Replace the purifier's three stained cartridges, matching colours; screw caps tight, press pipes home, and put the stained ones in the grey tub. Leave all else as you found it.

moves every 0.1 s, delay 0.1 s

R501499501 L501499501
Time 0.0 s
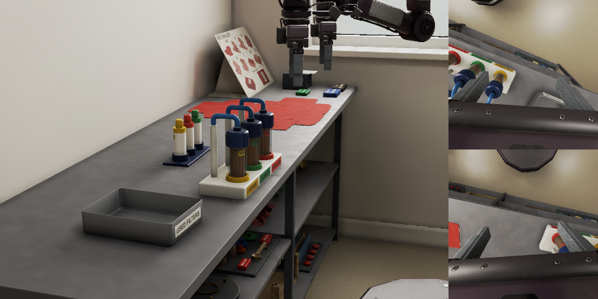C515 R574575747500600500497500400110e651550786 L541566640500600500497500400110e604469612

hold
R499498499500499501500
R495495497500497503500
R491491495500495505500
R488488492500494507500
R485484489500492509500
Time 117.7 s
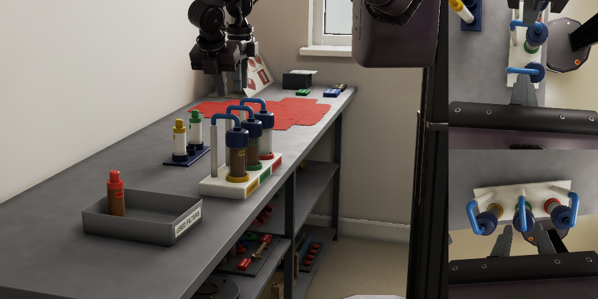C515 R510580691501600501536499593035e539487756 L499578664516591539593500463000e550494595

hold
hold
hold
R501504502 L502504502
R501511502 L503510504
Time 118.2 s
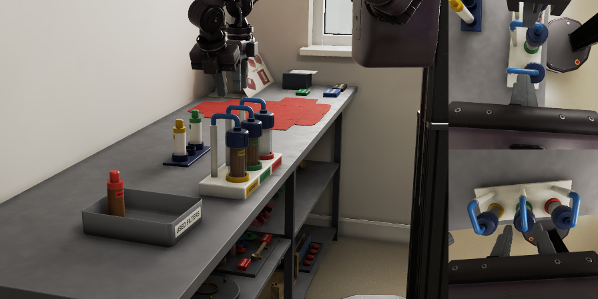C515 R510581691500600500536500593035e539487756 L499578664516591539593500463000e550495595

R501520502500500501500 L504517505
R501527502 L504522506
R501527502 L503522505
R501523501 L503519504500499501500
R501518501 L503515503
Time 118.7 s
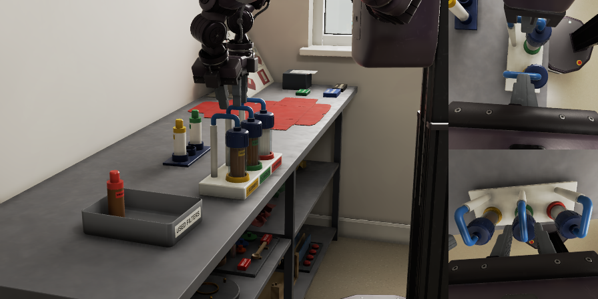C515 R510593692500600501536500593035e536494755 L500589666516591539593500463000e548499595

R502512501 L503512502
L502510502
L502514502
R499501501
hold
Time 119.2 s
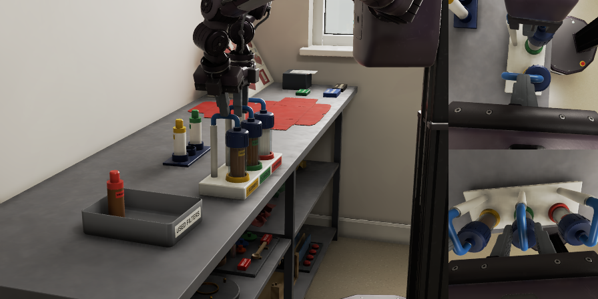C515 R511597691499600500536500593035e535496754 L500591666514590540593501464000e547501595

hold
R499499501500500500465
hold
hold
hold
L502515502
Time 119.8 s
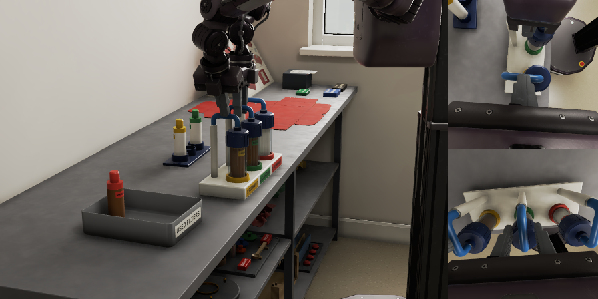C515 R510598691499600501536500593025e535496754 L500591666515590540593501464000e547501596

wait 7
R499500502
hold
hold
R499495502
R499489502
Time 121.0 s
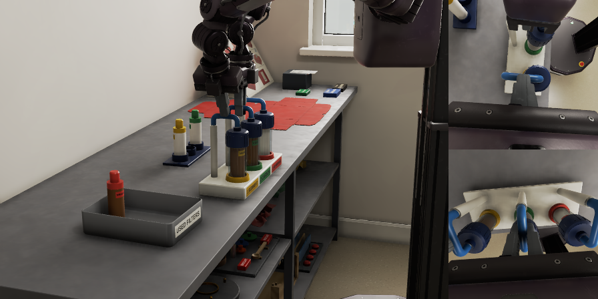C515 R510598691499600501536500593011e535497754 L500591666515590541593500464000e547501596

R499483502e504488501
R500482502e505486500
R500482501e504489501
R500480504 L502514502
R505478516 L502509502
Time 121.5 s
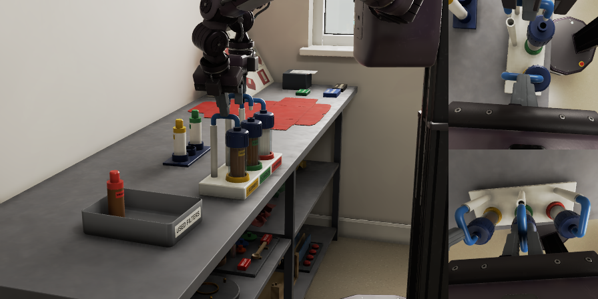C515 R510587692499600501536500593011e537490756 L500591666515590540593500464000e547500596

R511478530 L502502502498500500540
R516486542 L502489502497500501540
R519495548 L504476505495500503540
R522499550e514495546 L512476514489500505540
R523500551e517496545 L521486523484500506540
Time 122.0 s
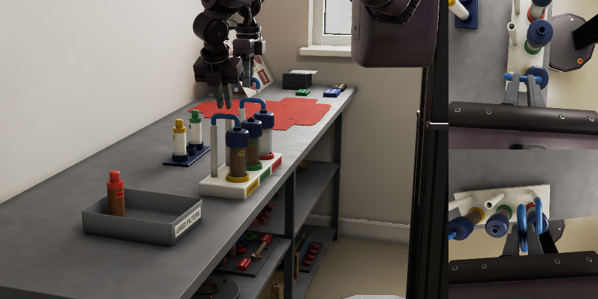C515 R518582714499600500536500593011e544485780 L502584669512594532593500464026e547496597

R522500551e520499545 L525500530483499506539
R519501551e523502545 L525512534484499506500
R518502550e527503545 L524517532486500505500
R519501551 L522515528489500504500
R520500550 L517510521492500503500
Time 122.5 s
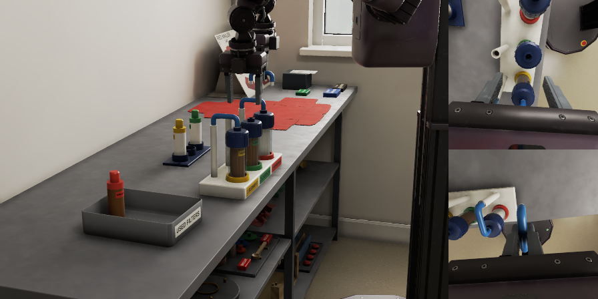C515 R529582742499600500536500593011e559486805 L515589685502600504594500465065e537490618

R521500549 L511505512495500502500e492497524
R519500545 L505502505e497497512
R517500540 L502501500
R512500529
R507500517
